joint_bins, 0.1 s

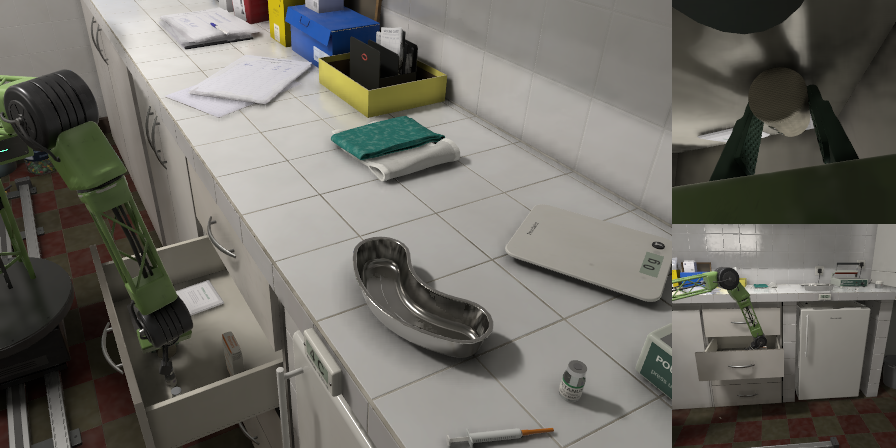R joints -14 75 85 20 55 12, 776 251 17, -57 14 -81, -24 -97 0, 44. Torso joints 584. Base. Camera 1845 -116 1059, -63 54 -55, 66 75 -1

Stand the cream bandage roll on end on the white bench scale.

128 124 130 128 129 128 90 128 128 128 128
